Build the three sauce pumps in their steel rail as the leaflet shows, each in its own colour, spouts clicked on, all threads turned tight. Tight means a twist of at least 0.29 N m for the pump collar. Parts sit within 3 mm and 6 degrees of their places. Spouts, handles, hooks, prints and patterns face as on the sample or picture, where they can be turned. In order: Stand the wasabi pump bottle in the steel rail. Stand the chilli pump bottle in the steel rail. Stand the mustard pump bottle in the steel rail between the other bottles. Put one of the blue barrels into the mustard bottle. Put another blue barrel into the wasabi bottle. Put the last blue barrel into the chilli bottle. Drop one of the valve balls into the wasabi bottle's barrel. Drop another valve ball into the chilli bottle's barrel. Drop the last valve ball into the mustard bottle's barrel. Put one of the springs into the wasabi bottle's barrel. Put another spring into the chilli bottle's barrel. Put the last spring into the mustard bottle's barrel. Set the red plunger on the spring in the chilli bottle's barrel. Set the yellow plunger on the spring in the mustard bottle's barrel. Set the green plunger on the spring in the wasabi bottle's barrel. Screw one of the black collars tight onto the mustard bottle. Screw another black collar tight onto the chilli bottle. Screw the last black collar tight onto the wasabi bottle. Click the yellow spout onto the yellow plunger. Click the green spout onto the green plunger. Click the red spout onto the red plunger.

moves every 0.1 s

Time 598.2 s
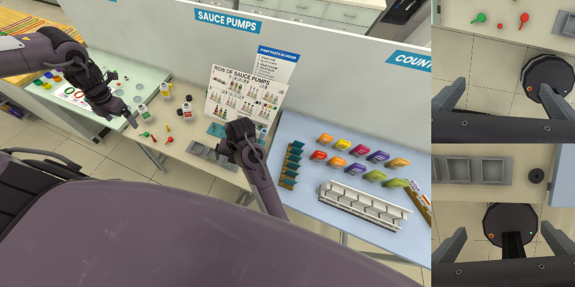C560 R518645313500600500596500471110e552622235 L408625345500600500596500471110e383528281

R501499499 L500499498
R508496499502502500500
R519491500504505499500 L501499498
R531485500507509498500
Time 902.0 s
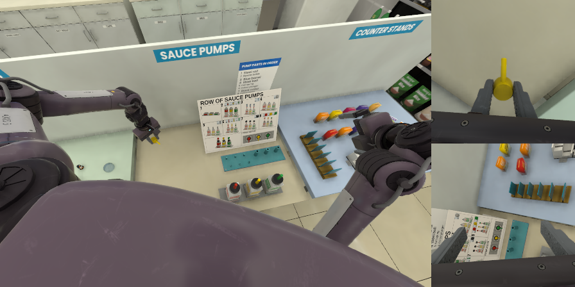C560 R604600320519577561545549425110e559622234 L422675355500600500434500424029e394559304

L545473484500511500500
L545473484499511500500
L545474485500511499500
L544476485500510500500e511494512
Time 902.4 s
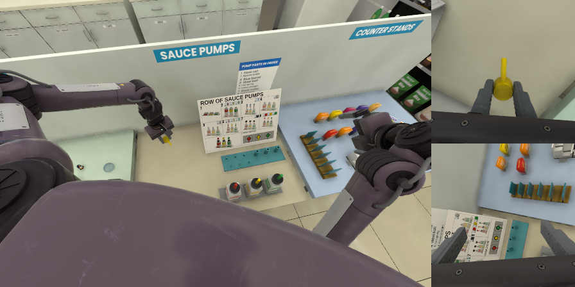C560 R604600320519577561545549425110e559623234 L442664349500600501423500437029e395556305

L542479486500510500500e516494516
L534488489500508500500
L523497491499506500500
L512500495
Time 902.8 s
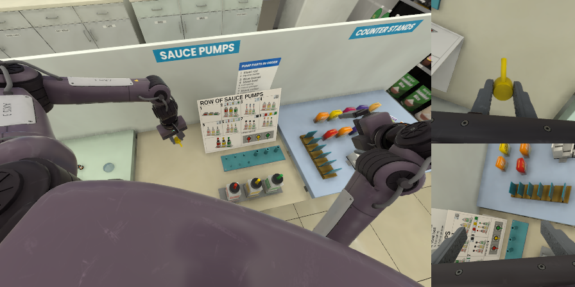C560 R604600320519577561545549425110e559622234 L456658345500600500415500447029e400555311

hold
hold
hold
hold
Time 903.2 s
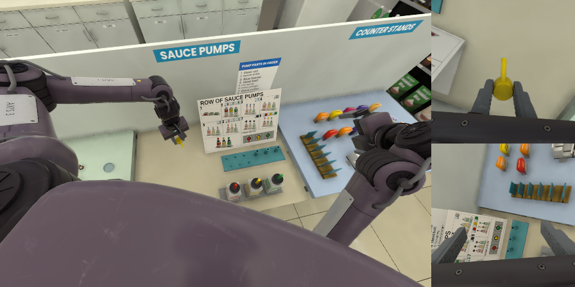C560 R604600320519577561545549425110e559623234 L457658345500600500415500447029e401555311

hold
L500500499
hold
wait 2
B500498501
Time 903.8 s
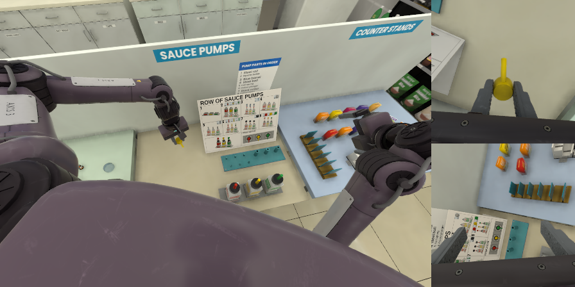C560 R604600320519577561545549425110e559622234 L457659345500600500415500447029e401555311

B499492505
B497483512
B496474519
B495465524
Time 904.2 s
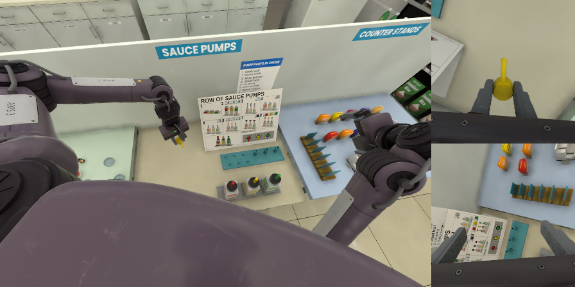C560 R605600319519577561546549425110e558622234 L458659344500600500415500447029e401555312

B495458528
B494452533
B493446537
B493441541
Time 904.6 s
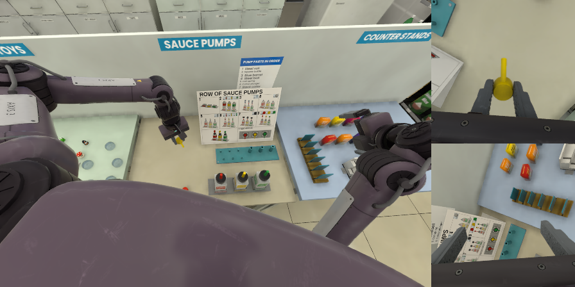C560 R604600319519577561545549425110e556622234 L458659344500600500415500447029e400555314

B493438543
B493436545
B493435546
B493435546
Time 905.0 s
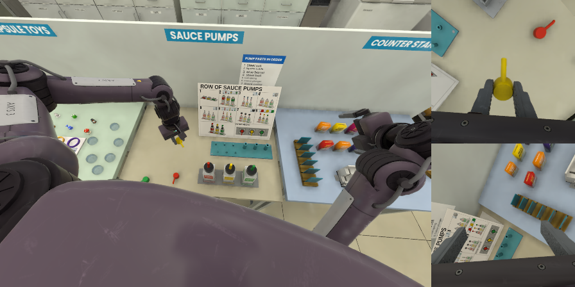C560 R604600320519577561545549425110e556623235 L457658345500600500415500447029e399555315

B492436544
B493438543
B493442541
L500500499 B494447537
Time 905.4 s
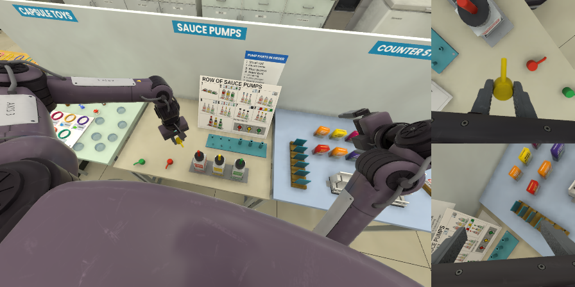C560 R604600320519577561545549425110e556623235 L457658345500600500415500447029e399555315

B494453533
B495459528
B495467523
B496475518
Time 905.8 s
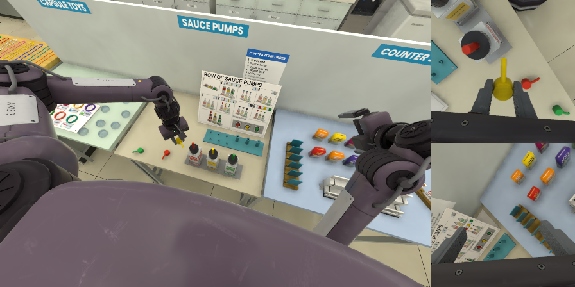C560 R604600320519577561545549425110e558623234 L457659345500600500415500447029e400555312

B498484512
B499492505
hold
hold
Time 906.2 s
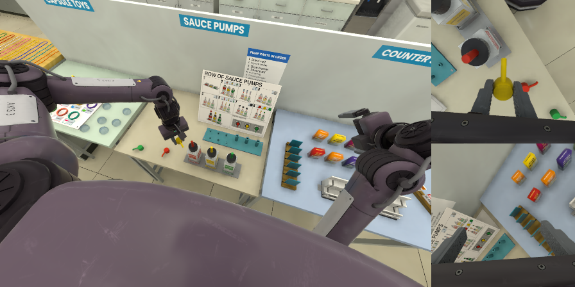C560 R604600320519577561545549425110e559622234 L457659345500600500415500447029e400555311

hold
hold
hold
hold
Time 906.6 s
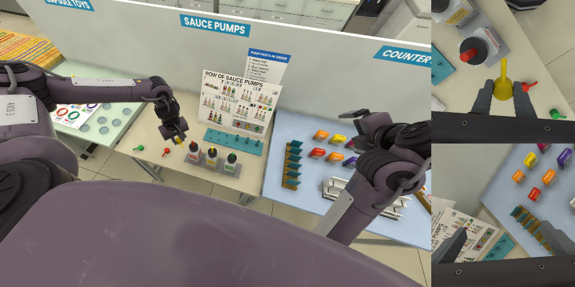C560 R604600320519577561545549425110e559623234 L457659345500600500415500447029e401555311

hold
hold
L501493499500504500500
L503485498500508500500
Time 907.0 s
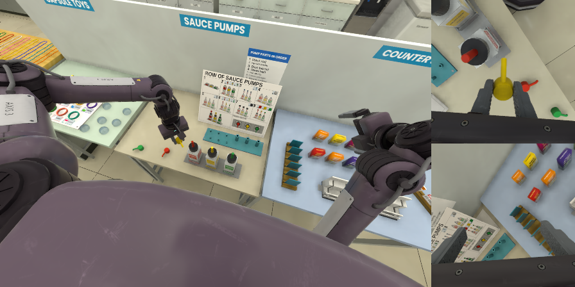C560 R604600320519577561545549425110e559622234 L457657344500600500413500451029e401554311

L509479496500512500500
L515477495500515500500
L522480493500517500500
L527485492500517500500
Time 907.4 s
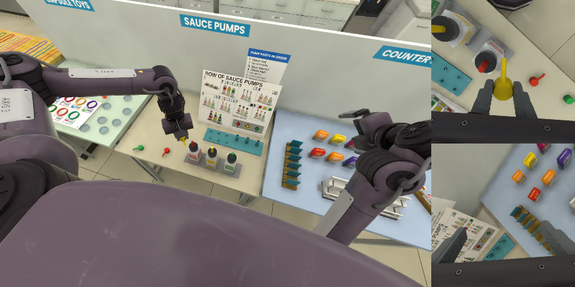C560 R604600320519577561545549425110e559622234 L465648343500600500404500473029e402552313

L529491491500517500500
L531494491500518500500
L531497491500518500500
L531498491501517500500e527498515
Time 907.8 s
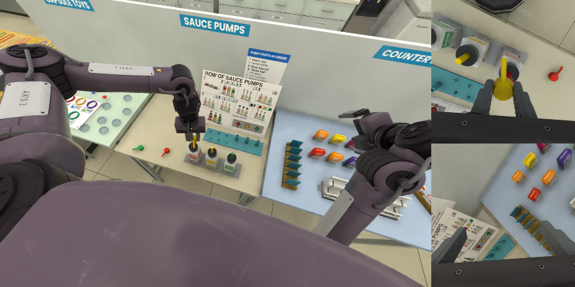C560 R604600320519577561545549425110e559622234 L476646340500600500400500496029e411551319

L530500490501517500500e528498514
L530501490500517500500e526500512
L529503491500517500500e528503511
L526504492500516500500e525502509
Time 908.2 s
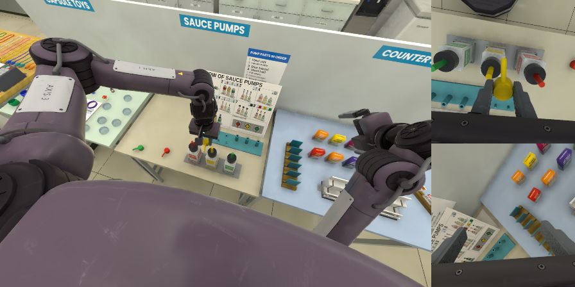C560 R604600320519577561545549425110e559623234 L490647336500600500403499523029e423551325

L518506494500512499500
L510507496500508499500
L504505498
hold
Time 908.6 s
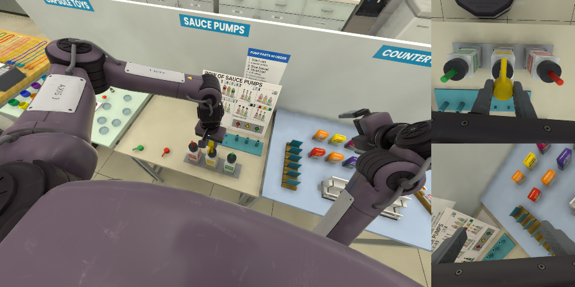C560 R604600319519577561545549425110e559623234 L495650335500600500407500536029e428552326

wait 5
L499499499
hold
hold
hold
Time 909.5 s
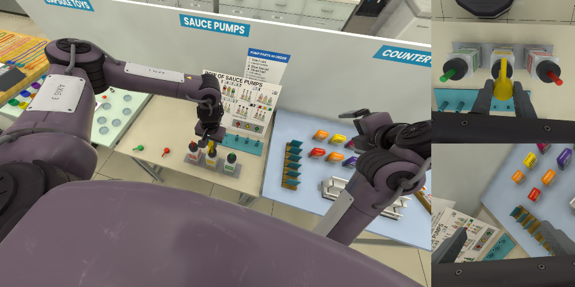C560 R604600320519577561545549425110e559622234 L495650335500600500406500535029e428552326

L501504498500499501500
L501509497500498501500
L501511498
L501509499
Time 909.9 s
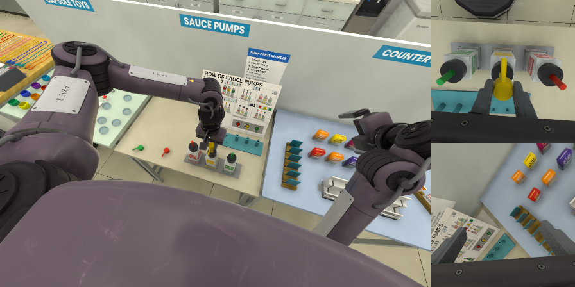C560 R604600320519577561545549425110e558622234 L496653335499600500406499534029e429554327

L500508498
L499508499
L499508499
L499510498
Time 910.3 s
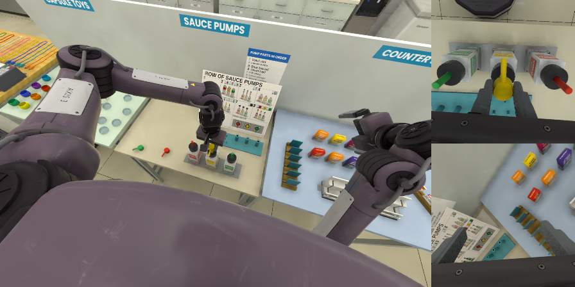C560 R604600320519577561545549425110e559622234 L496656335500600500406500534029e430556327

L499513499
L499515499
L498516498
L498516498
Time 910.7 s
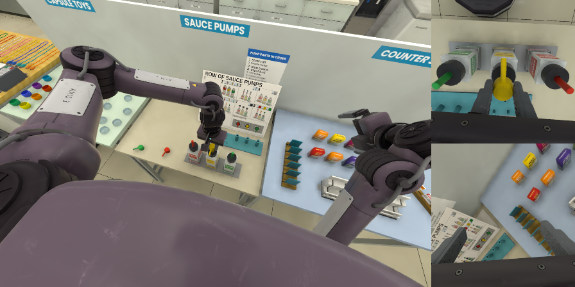C560 R604600320519576562545549426110e559623235 L496657336500600501406499534029e431556328

hold
L497514497
L497510497
L497504497
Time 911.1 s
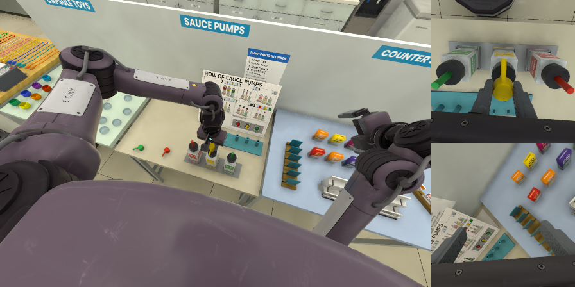C560 R604600320519577562545549425110e559623235 L496656336500600501406499534029e430556328

L497498497
L498494497
L499493497
hold
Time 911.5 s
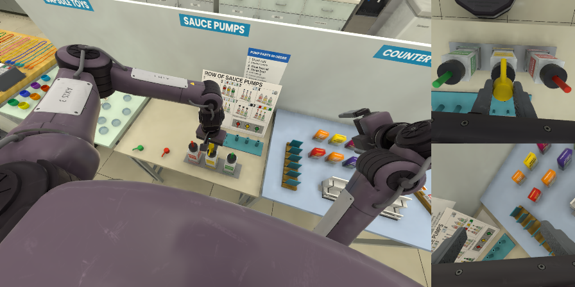C560 R604600319519577561545549425110e559622233 L496655334499600500406500534029e429555326

hold
hold
hold
L500502499
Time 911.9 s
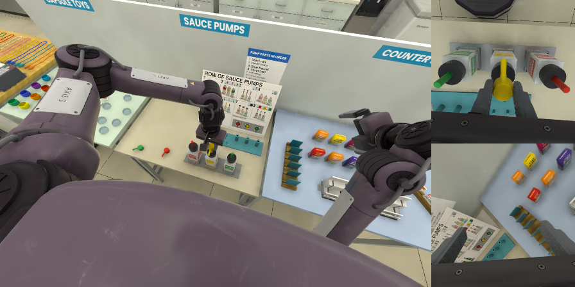C560 R604600320519577561545549425110e559622234 L496655335499600500406500534029e429555327

L500504499
L500503499
L499501499
L499501498
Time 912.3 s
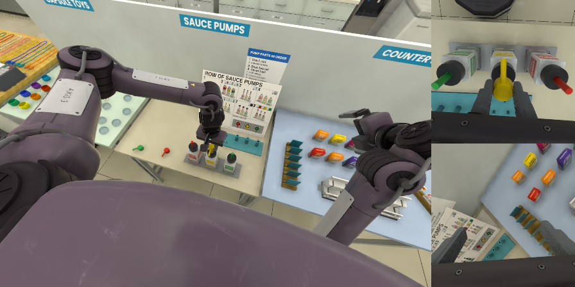C560 R604600319519577561545549425110e559622234 L496656335500600500406500534029e430556326

hold
hold
L500499498500500500519
hold
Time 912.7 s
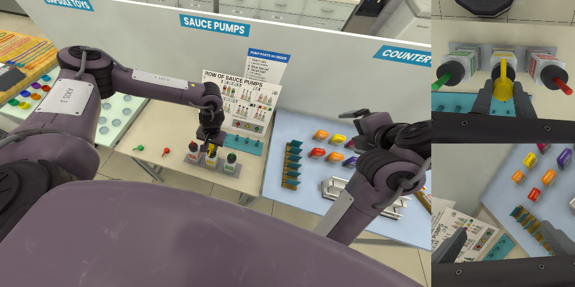C560 R604600319519577561545549425110e559622234 L496656334500600500406499534029e430556326

L499499499
hold
hold
hold
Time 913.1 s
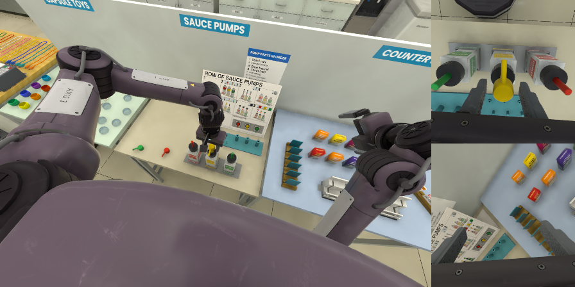C560 R604600320519577561545549425110e559622234 L496656334500600500406500534048e429556326

hold
hold
L500488499
L498477500500498500500
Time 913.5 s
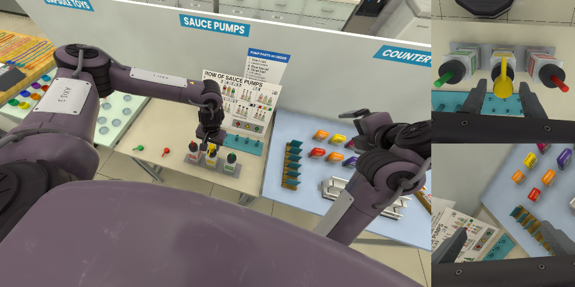C560 R604600319519577561545549425110e559623234 L496652334500600500406500533048e429555326

L489474505500492500500
L477478512500486500500e479487494
L468490517500483500500
L462502520500482500500
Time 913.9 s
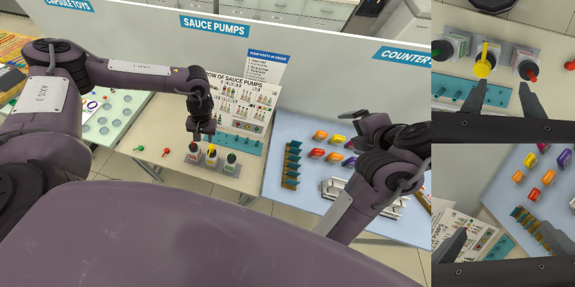C560 R604601320519577562545549426110e558623234 L487646340500600500401500516048e420551324

L461511520500482500500
L463514520500481500500
L464515520500482500500
L464516519500482500500
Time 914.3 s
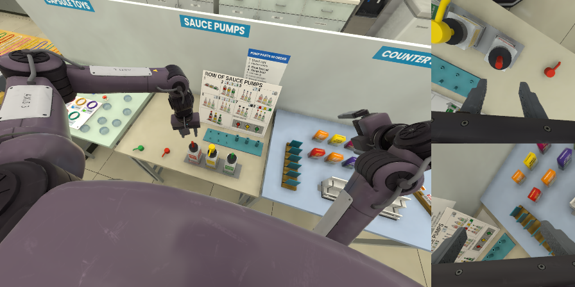C560 R604601320519577561545549425110e558623233 L468653350500600499401500484048e410553318

L463517516501482500500
L462517514501482500500
L461517512500481500500
L461517509500481500500e490504492
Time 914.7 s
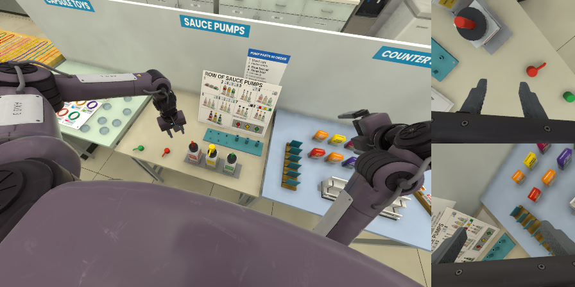C560 R604601320519577561545549425110e558623233 L453660355500600500409500460048e403556313

L461517507501482501500e490502492
L460517506501482501500
L460516504500482500500
L460516502500482500500
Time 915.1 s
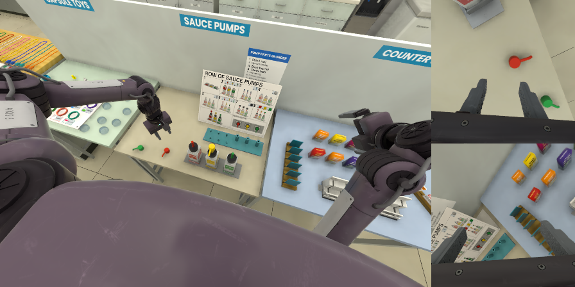C560 R604600320519577561545549425110e559622234 L435667358500600500423500436048e398557308

L459517500501482500500
L459517499501482500500
L460517499500482500500
L460517498500482500500
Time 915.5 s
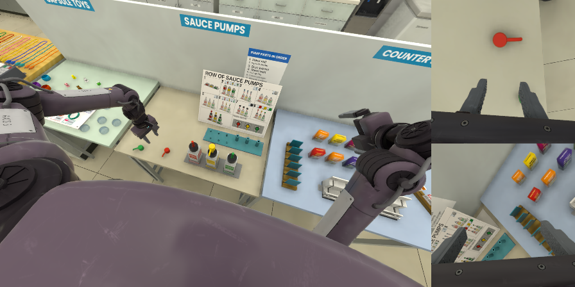C560 R604600320519577561545549425110e559622234 L414677358500600500447500415048e395560304

L460516497500482500500
L460516496500482500500
L462518496501482501500
L466519496501483501500
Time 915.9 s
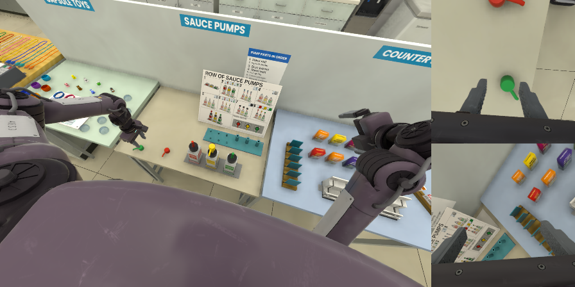C560 R604600320519577561545549425110e559622234 L397685357500600500473500404048e394563302

L477517497500487500500
L487513498500492500500
L495507499501496500500
hold
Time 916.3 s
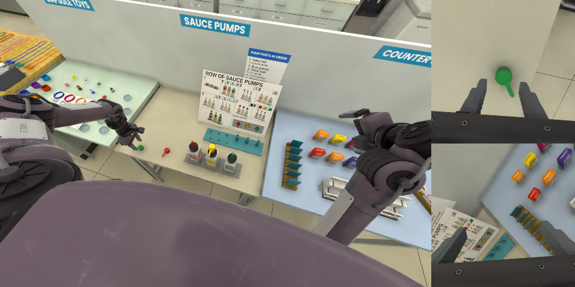C560 R604600320519577561545549425110e559622234 L391690356500600500484500401048e395568302

hold
hold
hold
hold
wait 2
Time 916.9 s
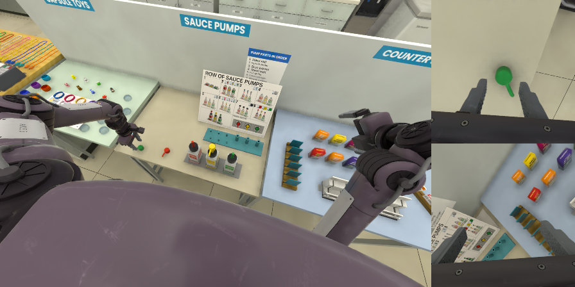C560 R604600320519577561545549425110e559622234 L391690356500600500484500401048e395567302

L503508497
L504517497
L503519498e515514511
L501517499
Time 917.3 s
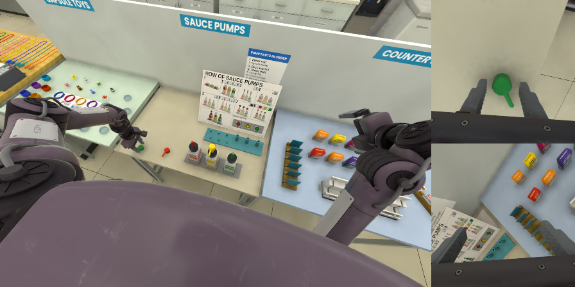C560 R604600320519577561545549425110e559623234 L392698356500600500484500401048e399572304

L501510500500500500500
hold
hold
L500498498500500501466
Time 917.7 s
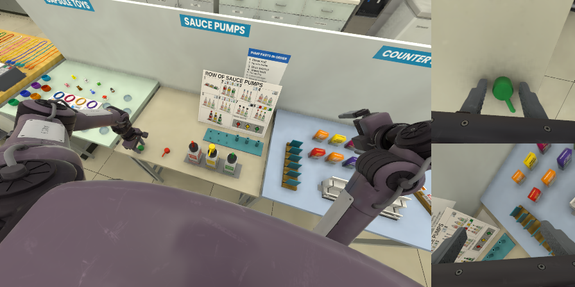C560 R604600320519577561545549425110e559622234 L392700356500600500484500401048e401574305

hold
hold
hold
hold
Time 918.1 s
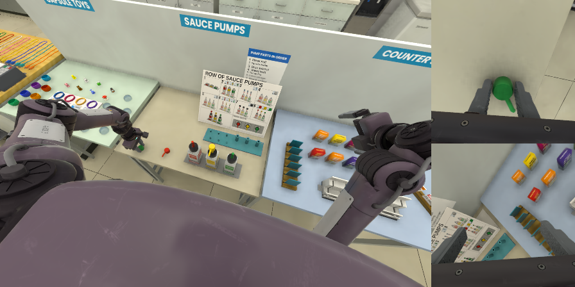C560 R604600320519577561545549425110e559622234 L392700356500600500484499401034e401574305

hold
hold
hold
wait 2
L502487497500499500500
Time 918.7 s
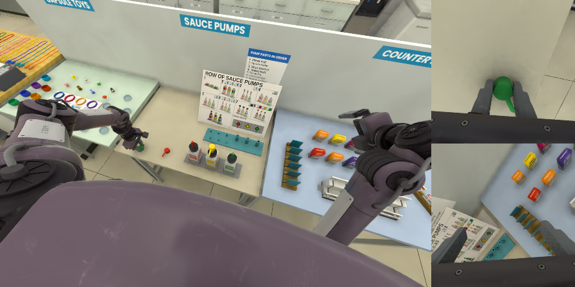C560 R604600320519577561545549425110e559622234 L392699356500600499484499401028e401574305

L507475495500497500500
L519470487501494500500
L531470479500492500500
L539472474500491499500
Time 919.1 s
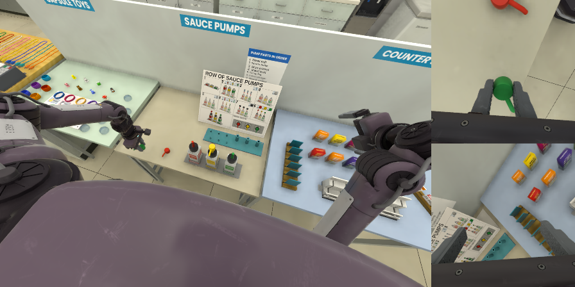C560 R604600320519577561545549425110e559623234 L402687350500600500494500400028e392564299

L543475473500490499500
L544478473499490500500
L545479474499491500500
L545478474500491500500
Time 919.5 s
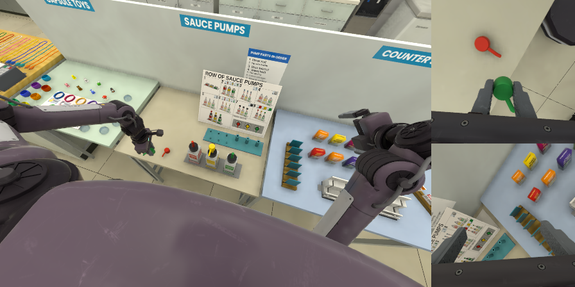C560 R604600320519577561545549425110e559623234 L419678340500600500507500400028e387559294

L544478474500490500500
L545478476500490500500
L547478477499490499500e507500511
L547478479499490499500
